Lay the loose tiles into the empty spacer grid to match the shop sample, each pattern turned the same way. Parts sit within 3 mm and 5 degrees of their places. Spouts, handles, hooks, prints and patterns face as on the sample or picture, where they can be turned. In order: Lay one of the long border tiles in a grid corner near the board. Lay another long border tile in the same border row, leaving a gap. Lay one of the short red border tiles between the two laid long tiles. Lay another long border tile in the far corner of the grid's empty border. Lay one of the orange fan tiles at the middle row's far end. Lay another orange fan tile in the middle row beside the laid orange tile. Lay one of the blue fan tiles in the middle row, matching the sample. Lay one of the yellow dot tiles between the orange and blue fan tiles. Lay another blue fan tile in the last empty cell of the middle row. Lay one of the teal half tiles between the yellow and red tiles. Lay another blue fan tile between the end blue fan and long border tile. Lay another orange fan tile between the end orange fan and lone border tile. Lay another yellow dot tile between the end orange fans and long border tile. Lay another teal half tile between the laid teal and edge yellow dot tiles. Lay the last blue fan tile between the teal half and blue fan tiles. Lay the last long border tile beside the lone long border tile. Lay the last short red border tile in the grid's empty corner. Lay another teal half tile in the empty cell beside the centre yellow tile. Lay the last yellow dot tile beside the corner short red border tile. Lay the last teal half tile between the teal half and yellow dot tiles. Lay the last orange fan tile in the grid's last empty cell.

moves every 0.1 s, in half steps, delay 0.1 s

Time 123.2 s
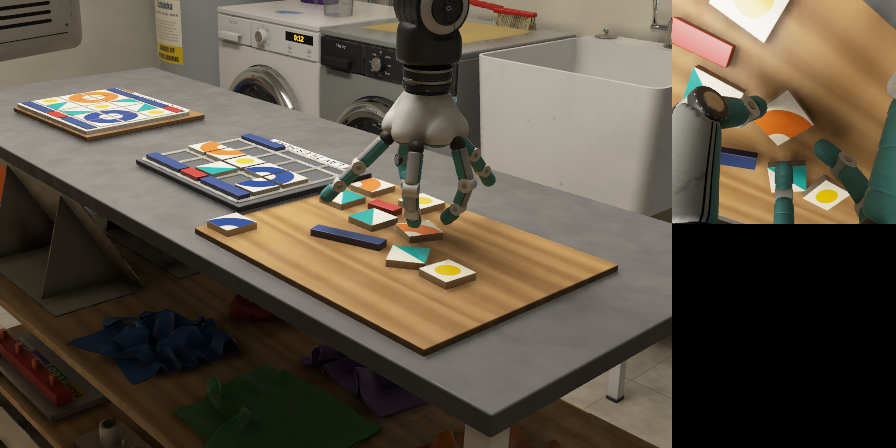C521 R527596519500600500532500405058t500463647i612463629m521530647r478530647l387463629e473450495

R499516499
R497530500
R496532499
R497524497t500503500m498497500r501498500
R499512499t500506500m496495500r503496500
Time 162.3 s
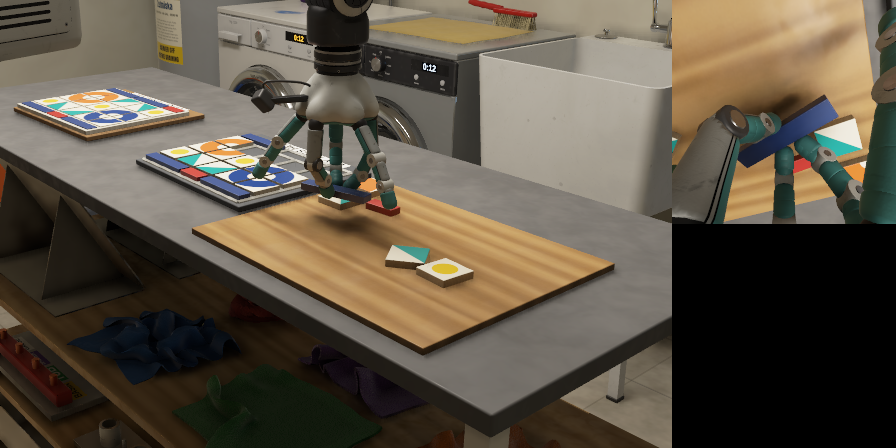C521 R500593535500600500557500582020t500482647i602467638m510515647r490515647l399467638e460441506

R479498596503508500500
R479498596501508499500
R479496596500510500500
R479498593501510501500
R481498592503508500500
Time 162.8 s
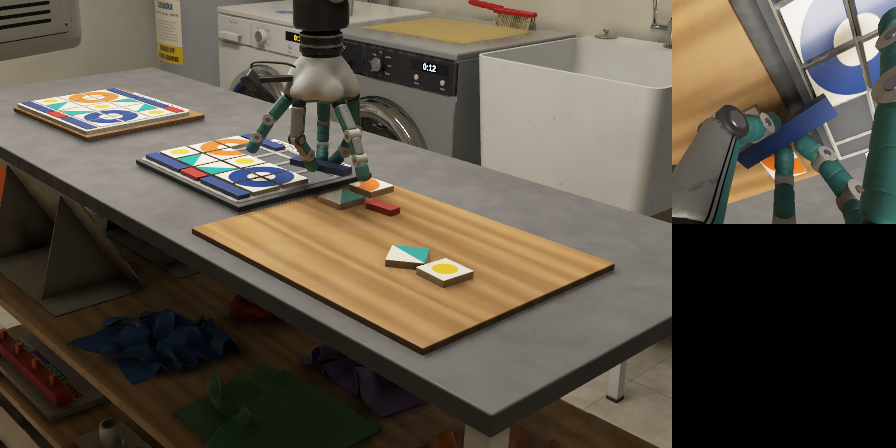C521 R494593562500600500564500576019t500482647i602467638m511514647r490514647l399467638e454447519

R481500589503508500500
R481500586500510500500
R482502582500510500500
R485504573501508499500
R487508561503508500500
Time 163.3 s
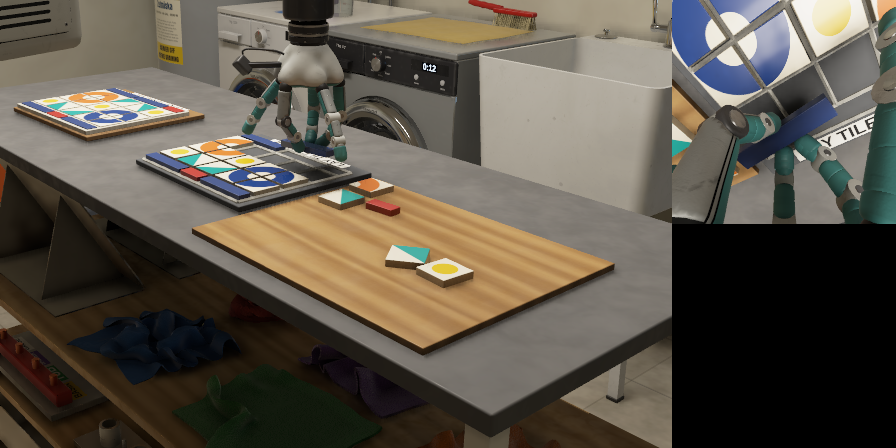C521 R489593586500600500571500571019t500482647i602467638m511514647r490514647l399467638e449456529

R490508547501508501500
R491508534501506501500
R496506524501504499500
R498504513
R500500506
